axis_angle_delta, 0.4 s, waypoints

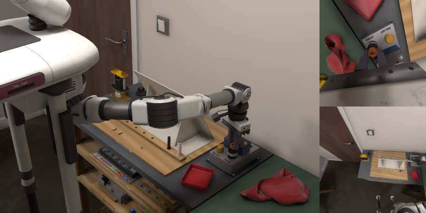R 708 -376 122, 0 0 -100, 32 95 0, 24. Base. Camera -409 -1055 1018, 63 60 -50, 69 -72 0

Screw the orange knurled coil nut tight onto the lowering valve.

position: 0.0 0.0 -0.6; gripper: 0.0
base: 0.0 0.0 0.0
